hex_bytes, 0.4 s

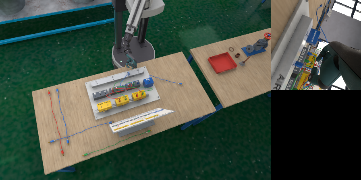R 76 1372 872, -28 34 -90, 94 -8 -32, 5, tips 18 31 104, 18 65 105, 6 36 86, -8 32 78, -18 32 70. Base. Camera 2276, 8 90 43, 100 -9 0

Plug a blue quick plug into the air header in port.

7E098E74F8548D1977E777FE7DF8027F9822804800800800800800800800800800800800800
